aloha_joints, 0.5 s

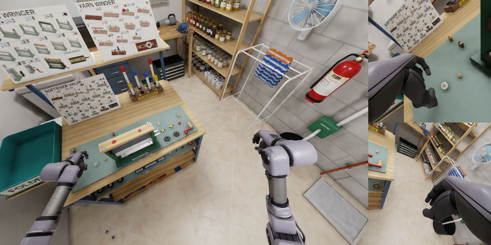R joints 13 21 126 13 -98 17, 490 -356 292, 5 -2 -100, 99 -14 5, 16, tips 15 31 124, 22 63 125, 5 62 125, -11 40 66, -27 38 59. L joints -2 44 83 27 -50 30, 461 601 90, 0 0 -100, -89 -45 0, 20, tips 15 -23 109, 23 -71 110, 5 -43 74, -11 -40 66, -27 -37 59. Torso joints 649. Base. Head 0 55. Camera 232 0 852, 57 0 -82, 0 -100 0
[-0.034, 0.769, 1.455, 0.473, -0.865, 0.518, 0.20, 0.015, -0.023, 0.109, 0.023, -0.071, 0.110, 0.005, -0.043, 0.074, -0.011, -0.040, 0.066, -0.027, -0.037, 0.059, 0.224, 0.373, 2.200, 0.233, -1.719, 0.301, 0.16, 0.015, 0.031, 0.124, 0.022, 0.063, 0.125, 0.005, 0.062, 0.125, -0.011, 0.040, 0.066, -0.027, 0.038, 0.059, 0.649, 0.000, 0.000, 0.000, 0.002, 0.961]

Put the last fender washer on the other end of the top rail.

[-0.010, 0.732, 1.403, 0.422, -0.860, 0.544, 0.20, 0.015, -0.023, 0.109, 0.023, -0.071, 0.110, 0.005, -0.043, 0.074, -0.011, -0.040, 0.066, -0.027, -0.037, 0.059, 0.224, 0.374, 2.200, 0.235, -1.719, 0.302, 0.16, 0.015, 0.031, 0.125, 0.021, 0.062, 0.125, 0.005, 0.062, 0.126, -0.011, 0.040, 0.066, -0.027, 0.038, 0.059, 0.649, 0.000, 0.000, 0.000, 0.002, 0.961]
